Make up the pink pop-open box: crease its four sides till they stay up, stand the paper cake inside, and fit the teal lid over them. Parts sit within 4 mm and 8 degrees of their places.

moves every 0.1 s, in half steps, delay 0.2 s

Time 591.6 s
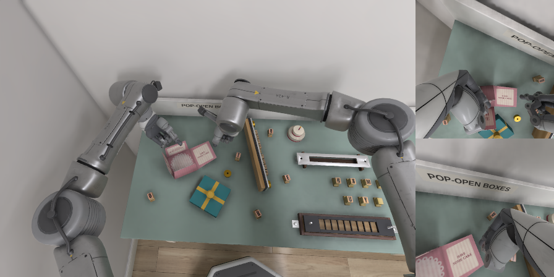C563 R507688341465587466547548574000t523548587i519551634m506547580r489544571e594607311 L475674336577541450535409478000t522453587i519451633m507453580r489456572e431621266

R500512498484520497500 L500498500i498494502
hold
R502500500498504500500 Li498493503
hold
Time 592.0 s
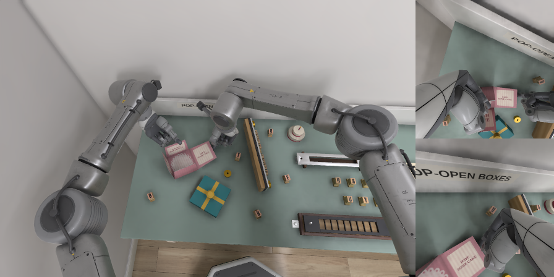C563 R507691341461584462559554560000t523548587i519551634m506547580r489544571e589613311 L474674337577541450535409478000t522453587i519452633m507453580r489456572e432621266

Li498494502
Li498494502
Li498493502
R500498498
Li498492502
Li498492502
hold
Li498491502
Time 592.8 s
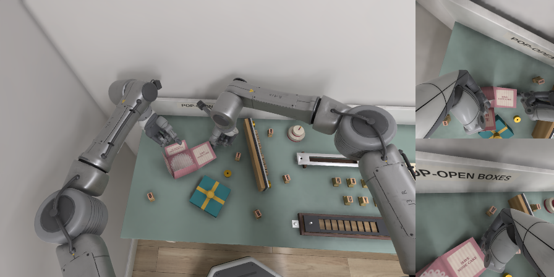C563 R506691341461584462560555558000t523548587i519551634m506547580r489544571e588613311 L474673337577541450535409478000t522453587i519450634m507453580r489456572e432620266

hold
R500502494
R501504490 L502502496i498490503
R495504488
R487500487i499501500
R483490489 Li498489503
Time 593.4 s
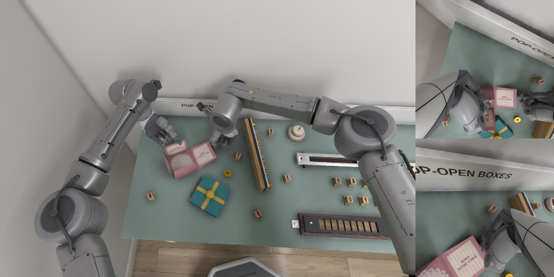C563 R506692340461584462560555558000t523548587i519551634m506547580r489544571e588613311 L474674337577541450535409478000t522453587i519451634m507453580r489456572e432621266

R486474493
R486460493 Li498488503
R481452489 L502502496500500500500
R469450482498502502500 Li497488503
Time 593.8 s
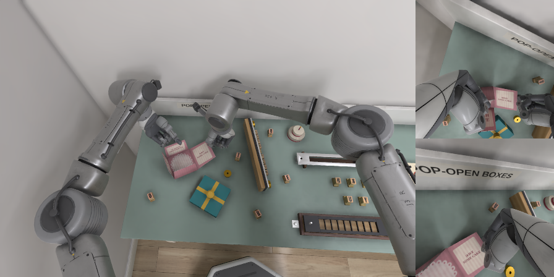C563 R503690338461584462560555558000t522548587i519550634m506547580r489544571e586612310 L474674337577541450535409478000t522453587i519450634m507453580r489456572e432621266

R459454478496506504500 Li497487503
R449466475494512508500
R443480471491514510500 L502502494
R443498471491516512500 Li497486503
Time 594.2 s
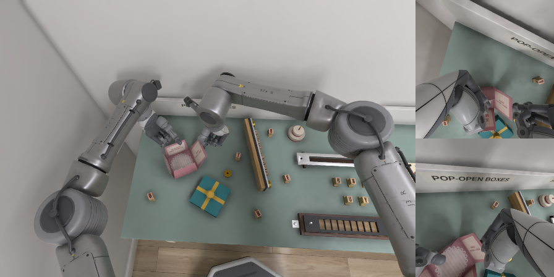C563 R495679335458582462561557556000t522548587i519550634m506547580r489544571e582608310 L474673337577541451534409478000t522453587i519450634m507453580r489456572e432621266

R447512471491516512500i500503501
R455528474493516510500
R463536480496516508500i499504501 Li497485504
R473540483498514506500i499504501
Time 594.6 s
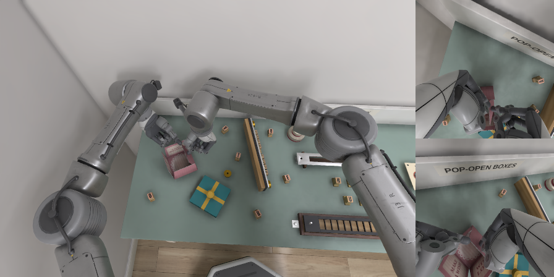C563 R483680329448577462562564545000t522548587i519550634m506547580r489544571e575610308 L474673336577541451534409478000t522453587i519449634m507453580r489456572e432621266

R483540489500512504500
R492534494500510500500 L502502496
R496524496500506500500i499505502
R500514496
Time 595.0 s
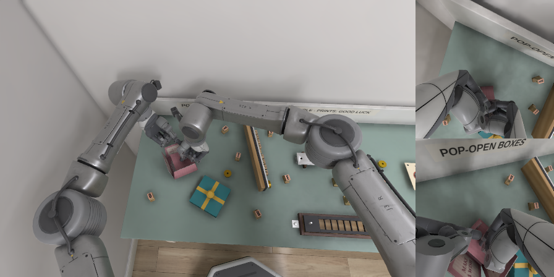C563 R478687327442574466564567538000t522548587i519550634m506547580r489544571e571616307 L474673336577541451534409478000t522453587i519449634m507453580r489456572e432621266

R502506498 L500502496
R500504500500500500500i499504501 L502500496
Ri499503501
hold
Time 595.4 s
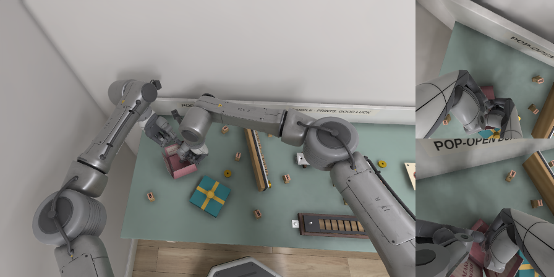C563 R477691326441574467565567536000t523548587i519550634m506547580r489544571e570618307 L474673336577541451534409478000t522453587i518448635m507453580r489456572e432620266

hold
hold
R504486500500496500500i499505502 L504502496i498488503
R510470501500492500500 L506502496i498489503
R518454505500490500500 L506500494
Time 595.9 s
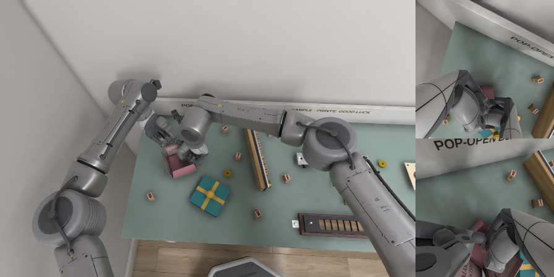C563 R477691327441574467565567536000t523548587i519549634m506547580r489544571e570619307 L474673336577541451534409478000t522453587i518447635m507453580r489456572e432620266

R526450509500486498500i500499500 L506498492
R533454516504486496500 L506496494i498490502
R537462516506486492500i500499500 L504496494i498492502
R539472518506488492500i500499500 L504494496
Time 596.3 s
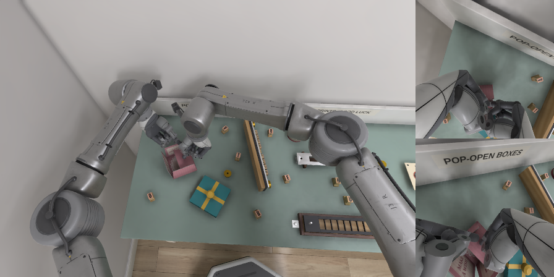C563 R481682328445575463562566542000t523548587i518553635m506547580r489544571e573614308 L475672335577541451534409478000t522453587i518445636m507453580r489456572e431620265

R539480516504488492500 L502490496i499495501
R539484516504490494500 L502490496i499494501
R535480514504490494500 L502488496500502500500i499495501
R524460507508488492500 L504472498504508502500i499498500
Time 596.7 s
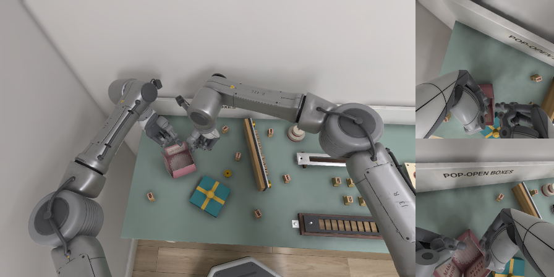C563 R489677332452579462561561550000t523548587i519551634m506547580r489544571e577608309 L475671335577541451534409478000t522453587i517441637m507453580r489456572e431620265

R512442501514484493500 L502456498508514506500i500503500e515470515
R520440501514482493500 L490454497508514506500i501508498e513466513
R536450506512484493500 L478462495506514506500
R546460508510486495500 L472470495506512504500i501505499
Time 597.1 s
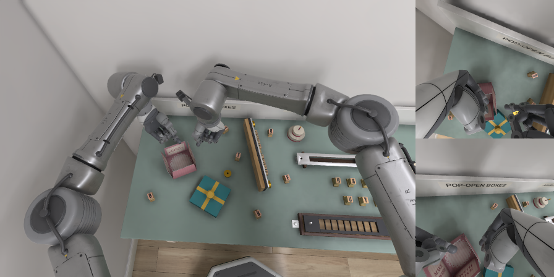C563 R493669334460584463559554560000t523548587i519552634m506547580r489544571e580602309 L475665335572544447535410473000t522453587i517440637m507453580r489456572e431616266

R550462511510486495500 L470470496506512504500i501505499
R556474511510486495500 L464482494506512506500
R561486511512486495500 L458492494508512506500i500502499
R565494511510486495500 L456500492508512504500
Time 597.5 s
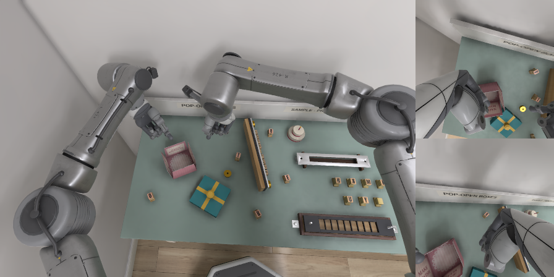C563 R503661336467588467554546570000t523548587i519552634m506547580r489544571e587594309 L468659335566549443535413466000t522453587i519447635m507453580r489456572e430611265

R565494513510486493500 L456500492506514504500
R565496513510486493500e546480496 L456502492506514506500
R565498513512486495500e548484497 L456504494506512506500
R565498511512486495500 L456504492506512506500
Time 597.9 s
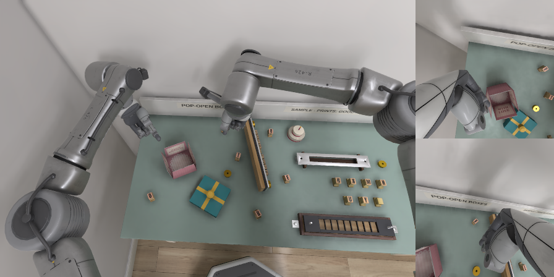C563 R514660339473592470549539578000t523548587i519552634m506547580r489544571e598590309 L459659334559553440535416459000t522453587i519448634m507453580r489456572e428610264

R565498511510486495500 L456504492506512506500
R565500511510486493500 L456504492506512506500
R565500513510486493500 L454506492506512506500
R563500513510486495500 L456506492508512504500
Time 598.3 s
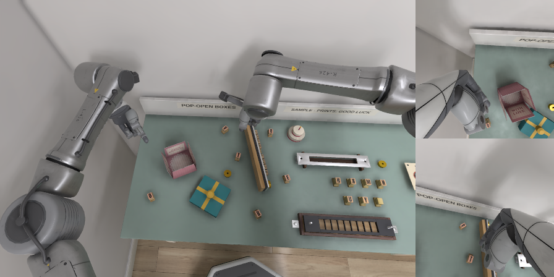C563 R530660342481595476541530586000t523548587i519552634m506547580r489544571e610587308 L448661333551559437535419452000t522453587i519448634m507453580r489456572e426610262

R565500511510486495500 L456504492508512504500
R565502511512486495500 L456504492506512506500
R565502511512486495500 L456504492506512506500
R565502511510486495500 L458506492506512506500
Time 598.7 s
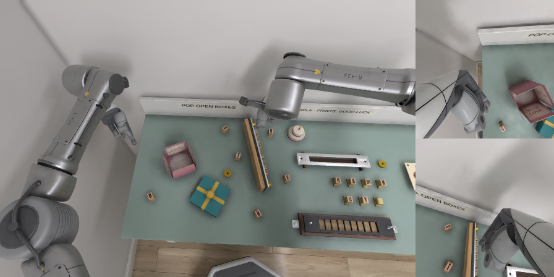C563 R543660346487598482533521592000t523548587i519552634m506547580r489544571e622585305 L438663331543564436533423446000t522453587i519448634m507453580r489456572e424610260

R565500511510486495500 L456506492508514506500
R563500511514484493500 L456506492508516506500
R560500509514482493500 L460504492508514506500
R538500506508488494500 L476502493506510504500
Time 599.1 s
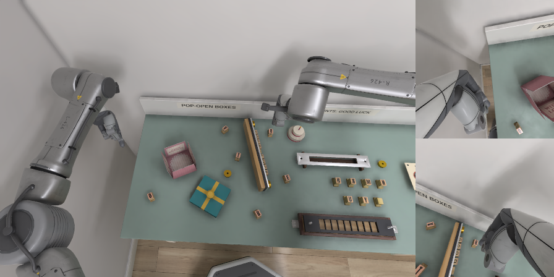C563 R556661349492599489525513596000t523548587i519552634m506547580r489544571e634584301 L430664331535567435531426440000t522453587i519448634m507453580r489456572e421610258

L492500496
hold
hold
hold
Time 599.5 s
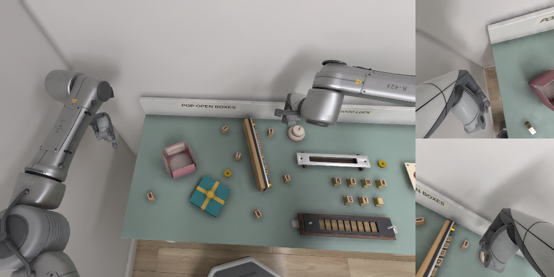C563 R564661351496600495517506598000t523548587i519552634m506547580r489544571e640584297 L424665330528571435528429435000t522453587i519448634m507453580r489456572e420611257

L502496496
L500496496
hold
L500496498
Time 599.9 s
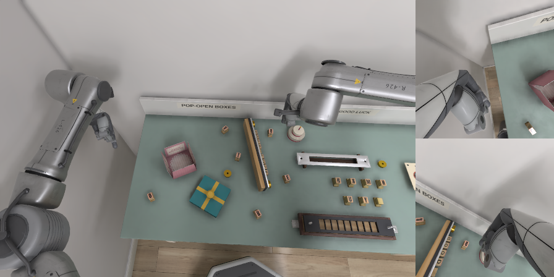C563 R564661351496600494517506598000t523548587i519552634m506547580r489544571e640584298 L424665330528571435528429435000t522453587i519448634m507453580r489456572e420611257

hold
hold
R502498496
Rt500500502i500503501
Rt498500516i498518504
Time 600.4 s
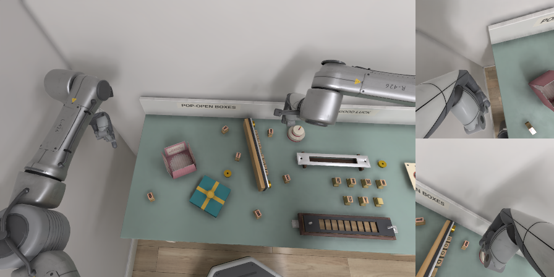C563 R564661351496600494517506598000t523548587i519552634m506547580r489544571e640584298 L423665330528571435528429435000t522453587i519448634m507453580r489456572e420610257

Rt493483540i497539504
Rt488454544i498546501
Rt489448529i500542496
R500498498t493461508
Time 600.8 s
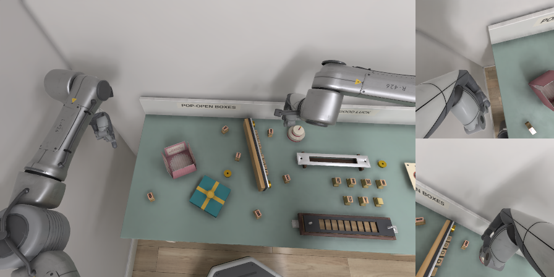C563 R564661350496600494517506598005t519541616i516579639m506547580r489544571e640584297 L423665330528571435528429435000t522453587i519448634m507453580r489456572e420610257

Rt497481499i500512497
Rt499492499 L500498496
hold
R504498498502498500500t501505500i500495501 L504498494
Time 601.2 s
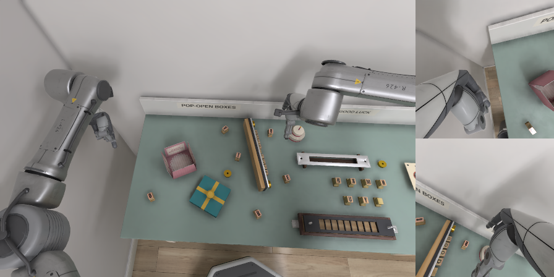C563 R564661350496600494517506598071t509492634i516611635m506547580r489544571e640584297 L423665330528571435528429435000t522453587i519448634m507453580r489456572e420610257

R510500501504496500500t501509500i500491501 L510500495500504500500
R520500501504494498500t502511500i500489501 L516500491500506500500e506498506
R528502503506494496500t502511500i500490500e515498491 L523500489500508500500e502496502
R532502504506494496500t502511500i500490500 L527500487500510500500
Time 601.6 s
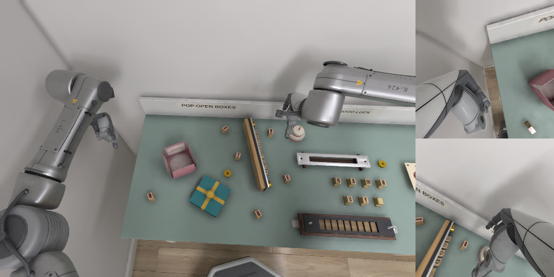C563 R565661351496600496515505599062t510498634i516605635m506547580r489544571e641584297 L424665330527571435527429435000t522453587i519448634m507453580r489456572e419611256

R534500504506492498500t502511500i500490500 L527502487500510500500
R534502504506492498500t502511500i500489500 L527502487500510500500
R534504506506492496500t501504500i500490500 L527502489500510500500
R532506506506494496500t501503500i500495500 L524502491500508500500
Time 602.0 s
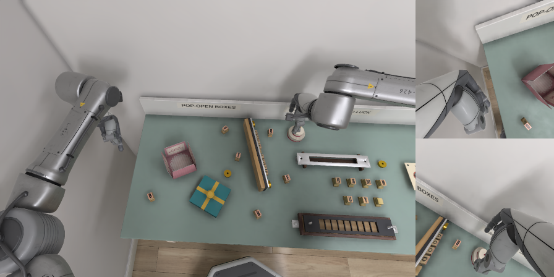C563 R572662352499600500510500600042t512511634i516592636m506547580r489544571e646583294 L429666327522571433523429433000t522453587i519448634m507453580r489456572e418610255

R532506506506494496500t500502500i500497500 L518502491500506498500
R530506504506492496500 L512500493500506498500
R530508504506492496500
R526516503506492498500t500498500i500499500 L500496498500500500500
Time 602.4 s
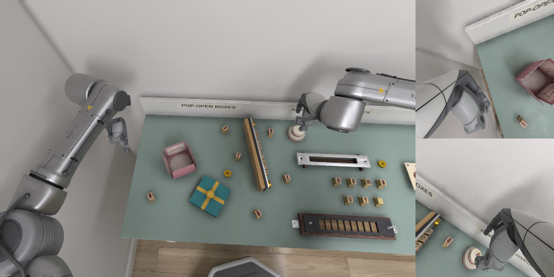C563 R578663354501600504506496600034t513515634i516585636m506547580r489544571e651584291 L433666326519571432519429432000t522453587i519448634m507453580r489456572e417610254

R520524501506492498500t500504500i500493499m500500499r500500499
R514528499506492496500t500499500i500499500m500501500r500499500 L500498498
R506530498508492496500t500501500i500499500m500501500
R502528496506494498500t500501500i500503500m500500501r500500501
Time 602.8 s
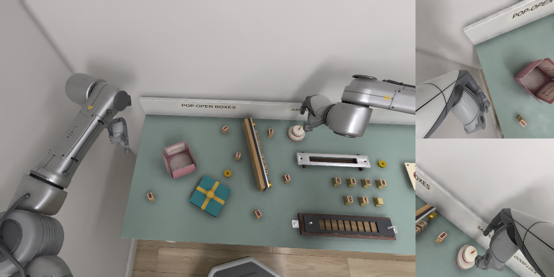C563 R583668355503600509499491600030t513517634i516580635m507547580r489544571e655586288 L434666326518571432518429432000t522453587i519448634m507453580r489456572e417610254

R498522496506494498500
R498512496
hold
hold
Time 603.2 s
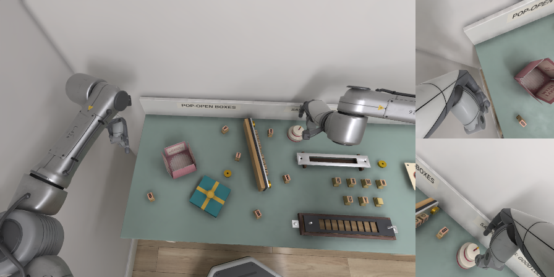C563 R584673355504599513493487599030t513518634i516583635m507547581r489543572e656589289 L434666326518571432518429432000t522453587i519448634m507453580r489456572e417610254

R500498498
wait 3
L498500498
hold
L500500498
hold
hold
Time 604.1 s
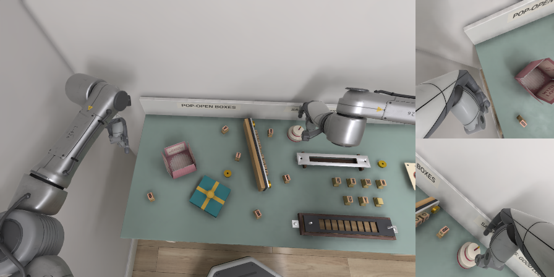C563 R584674355504599513493487599030t513519634i516583635m507547581r489544572e656589289 L434666326518571432518429432000t522453587i519448634m507453580r489456572e417611254

R502508498
R502522498
R502536498e485516515
R500544498
R500540498
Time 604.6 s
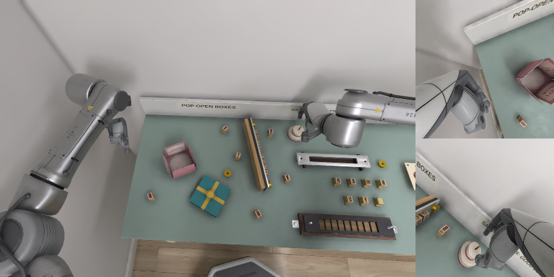C563 R584676355504599513493487599030t513519634i516583635m507547581r489544572e656590290 L434667326518571432518429432000t522453587i519448634m507453580r489456572e417611255

R500530498
R500514498
hold
hold
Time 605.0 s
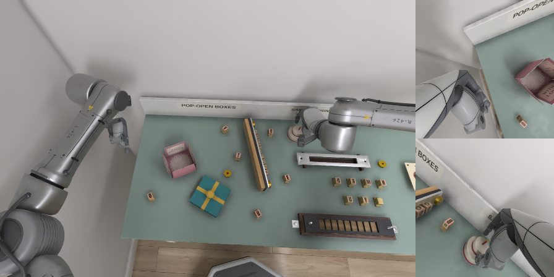C563 R584684355504599513493487599030t513519634i516583635m507547581r489544572e654594292 L434667326518570431518429432000t522453587i519448634m507453580r489456572e417611255

Rt500501500i500499500
Rt501505500i500496500
hold
Ri500496500
Rt501503500i500496500
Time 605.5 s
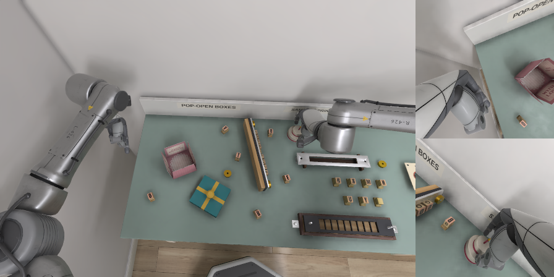C563 R584685355504599513493487599028t514520634i517582635m507547581r489544572e654594292 L434667326518571432518429432000t522453587i519448634m507453580r489456572e417611254

hold
Rt500503500i499496500
Rt500499500i499500500
Rt500503500i500497500m500500498r500500498
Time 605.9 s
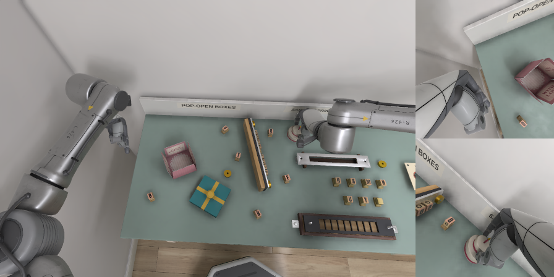C563 R584685355504599513493487599022t514524634i517578635m507547581r489544572e654594292 L434667326518571432518429432000t522453587i519448634m507453580r489456572e417611255

Rm500500497r500500497
Rt500504499i500496499m500500496r500500497
Rt500505499i500495499m500500497r500500497
Rt500505499m500500497r500501497
